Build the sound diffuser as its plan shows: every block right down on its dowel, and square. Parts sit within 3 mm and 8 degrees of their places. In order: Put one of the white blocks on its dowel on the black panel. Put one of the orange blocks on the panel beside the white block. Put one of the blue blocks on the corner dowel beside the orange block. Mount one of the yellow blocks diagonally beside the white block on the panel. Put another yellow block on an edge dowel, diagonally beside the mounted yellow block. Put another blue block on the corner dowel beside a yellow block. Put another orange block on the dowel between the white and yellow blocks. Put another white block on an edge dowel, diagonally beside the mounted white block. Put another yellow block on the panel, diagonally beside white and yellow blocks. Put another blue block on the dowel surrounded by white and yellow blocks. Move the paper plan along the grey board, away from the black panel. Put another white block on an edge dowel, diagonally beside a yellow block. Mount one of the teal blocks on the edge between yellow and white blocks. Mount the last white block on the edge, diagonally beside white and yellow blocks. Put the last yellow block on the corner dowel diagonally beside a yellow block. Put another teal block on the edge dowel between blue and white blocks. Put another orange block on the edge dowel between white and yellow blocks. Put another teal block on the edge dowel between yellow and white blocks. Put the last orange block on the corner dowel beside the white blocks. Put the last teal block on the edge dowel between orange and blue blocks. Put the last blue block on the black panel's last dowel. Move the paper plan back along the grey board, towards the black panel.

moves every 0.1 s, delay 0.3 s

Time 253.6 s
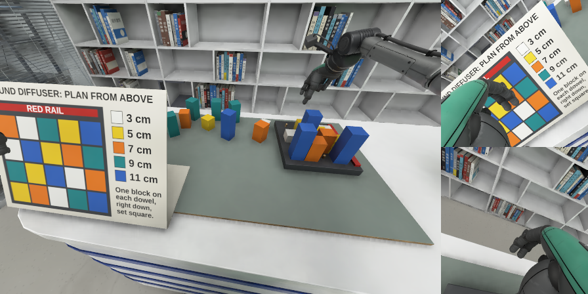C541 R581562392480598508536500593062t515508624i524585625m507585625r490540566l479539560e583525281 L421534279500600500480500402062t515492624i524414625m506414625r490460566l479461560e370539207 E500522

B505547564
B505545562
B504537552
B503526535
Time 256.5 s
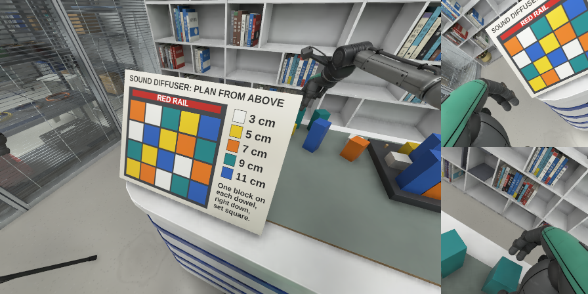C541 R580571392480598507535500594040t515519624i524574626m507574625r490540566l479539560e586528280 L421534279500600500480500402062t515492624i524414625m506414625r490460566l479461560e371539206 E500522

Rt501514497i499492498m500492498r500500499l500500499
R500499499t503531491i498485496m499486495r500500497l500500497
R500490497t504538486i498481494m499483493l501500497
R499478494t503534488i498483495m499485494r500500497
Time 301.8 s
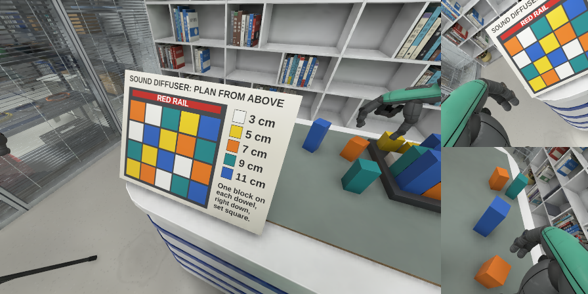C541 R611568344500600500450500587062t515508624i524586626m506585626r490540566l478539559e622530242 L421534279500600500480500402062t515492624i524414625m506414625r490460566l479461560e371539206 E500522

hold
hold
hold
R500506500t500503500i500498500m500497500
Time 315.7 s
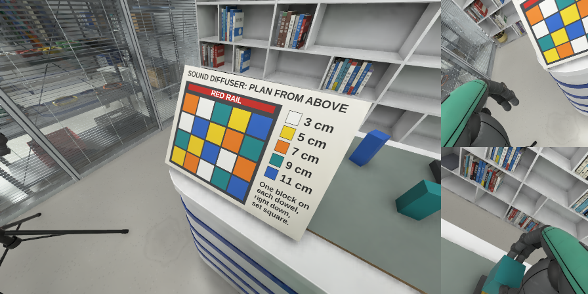C541 R675544319483598511558501582035t515520624i524570625m507570625r490543556l478542551e626528229 L421535279500600500480500402062t515492624i524414625m506414625r490460566l479461560e371539207 E500522

R503503497
hold
hold
hold
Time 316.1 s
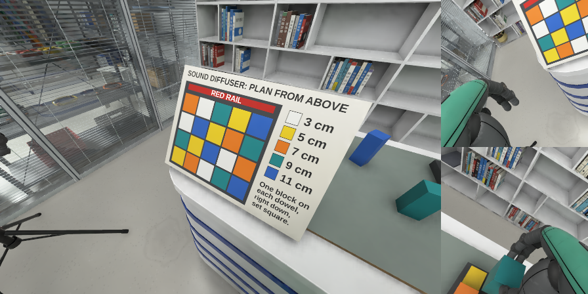C541 R679546314483598510556501583035t515520624i524570625m506570625r490543556l478542551e626529228 L421535279500600500480500402062t515492624i524414625m506414625r490460566l479461560e371539206 E500522

Rt502519496
R500500500
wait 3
R501502502499499500500
R502506503
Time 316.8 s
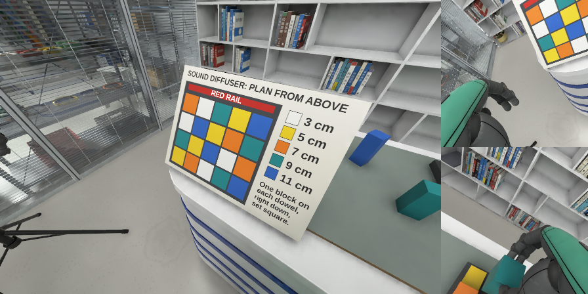C541 R679546315483598510556501583035t516520624i524570625m506570625r490543556l478542551e626529228 L421535279500600500480500402062t515492624i524414625m506414625r490460566l479461560e371539206 E500522

R502515503499499500500
R501524501
R499529500
R498528499
R498522499
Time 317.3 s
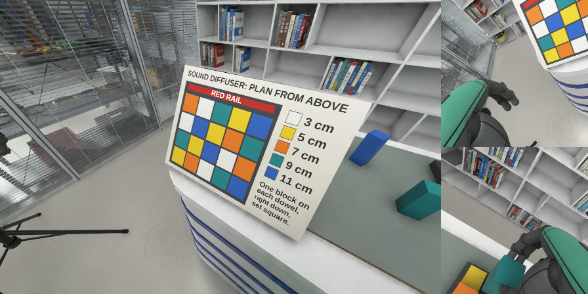C541 R680551316483598509555502584035t516520624i524570625m506570625r490543556l478542551e626530229 L421535279500600500480500402062t515492624i524414625m506414625r490460566l479461560e371539206 E500522

R500516499
R501512499
R500511499
R500510500
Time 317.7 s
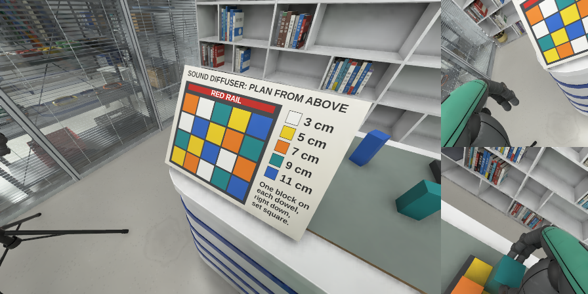C541 R680561316483598509555502584035t516520624i524570625m506570625r490543556l478542551e627532225 L421535279500600500480500402062t515492624i524414625m506414625r490460566l479461560e371539206 E500522

R500510500
R500506500
hold
hold
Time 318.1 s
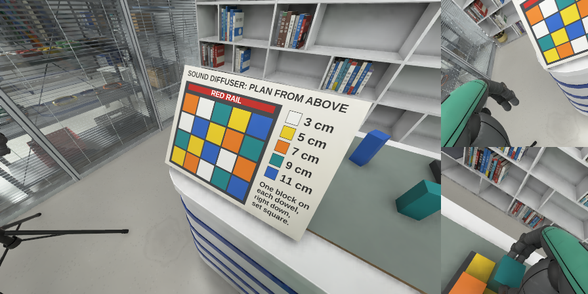C541 R680566315483598509555502584035t516520624i524570625m506570625r490543556l478542551e627532224 L421535279500600500480500402062t515492624i524414625m506414625r490460566l479461560e371539207 E500522

hold
Rt500510498i499496499m500495499
R500500500t500501500i500500501m500499500
Rt500499500i500501500m500501500
Rt500498500i500501500m500502500
R500499500t500498500i500502500m500502500
R500497500t500498500i500503500m500503500
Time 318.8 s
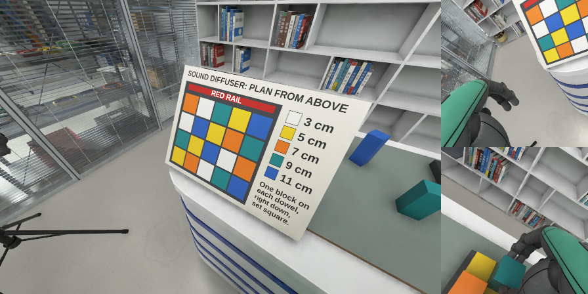C541 R680566315483598509555502584038t515518624i524571625m506571626r490543556l478542551e627532224 L421535279500600500480500402062t515492624i524414625m506414625r490460566l479461560e371539207 E500522

R499490500t500493500i500509500m500510500r500500503l501498502
R495484503t500490500i500512500m500513500r500499504l501498503
R481485512499499499500t500493500r500498507l501498506
R464491522499498498500l500499504
R453496529499498497500r500500504
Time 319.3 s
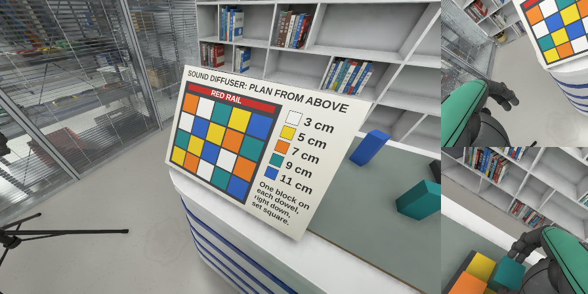C541 R679563316483598509555502584054t515512624i524580626m506581626r490542558l479540553e627532224 L421535279500600500480500402062t515492624i524414625m506414625r490460566l479461560e371539207 E500522

R451498530499498497500r500500502l500500502
R450498531499498498500r500500502
R450498531499498498500l501500502
R450498531499498498500r500500502
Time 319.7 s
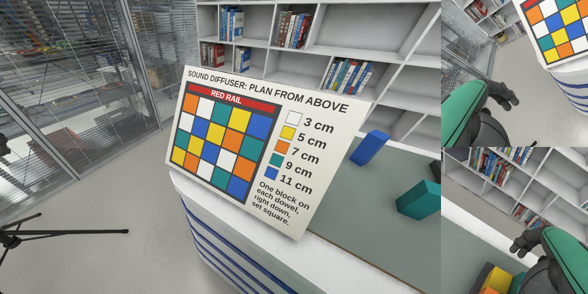C541 R666561325486599507553501585062t515508624i524585626m506586626r490541564l478539557e627532226 L421535279500600500480500402062t515492624i524414625m506414625r490460566l479461560e371539207 E500522

R450498531499498497500e495496524
R450498531499498497500
R450497531499497497500
R450498531499497498500
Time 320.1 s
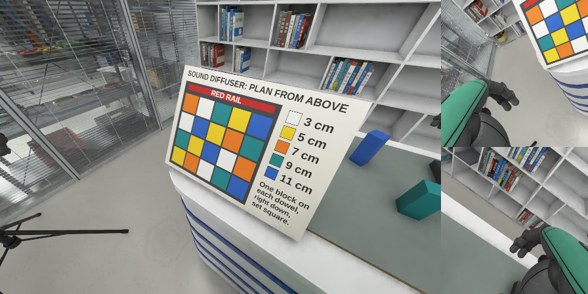C541 R646560337489599506551501586062t515508624i524585625m506586626r490541566l479539559e625532234 L421535279500600500480500402062t515492624i524414625m506414625r490460566l479461560e371539207 E500522

R451498531499498498500
R451498531499498497500
R450499531499498497500
R450500531499498497500
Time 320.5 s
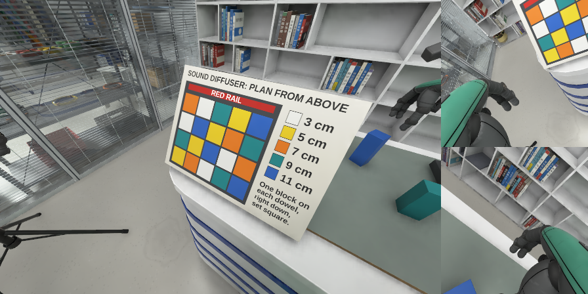C541 R626559350492600504548500588062t515508624i524585625m506586626r490541566l479539559e621530246 L421535279500600500480500402062t515492624i524414625m506414625r490460566l479461560e371539207 E500522

R450502530499498498500e475494533
R451506530499498497500
R452510529499498497500
R458518526500498498500
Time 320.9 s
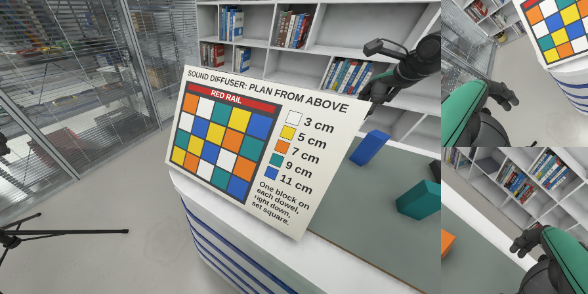C541 R606559363496600502545500589062t515508624i524585625m506586626r490541566l479539559e611529260 L421535279500600500480500402062t515492624i524414625m506414625r490460566l479461560e371539207 E500522

R467524520500498498500
R481525512
R491521506
R498513501
